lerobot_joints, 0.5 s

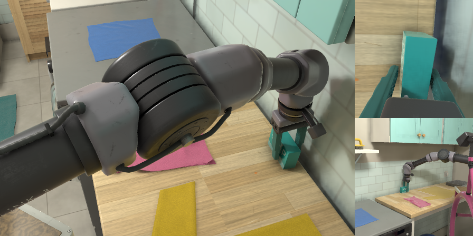R joints -56 76 22 43 -47 67 -74, 592 638 879, 10 9 -99, 74 65 13, 46. Camera 600 5 1514, -32 66 -68, 89 45 2
{"j1.pos": -56.4, "j2.pos": 76.3, "j3.pos": 22.3, "j4.pos": 42.7, "j5.pos": -47.4, "j6.pos": 67.5, "j7.pos": -74.4, "grip.pos": 57}

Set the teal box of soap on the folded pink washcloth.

{"j1.pos": -57.7, "j2.pos": 77.4, "j3.pos": 22.1, "j4.pos": 40.4, "j5.pos": -47.5, "j6.pos": 68.9, "j7.pos": -74.7, "grip.pos": 52}
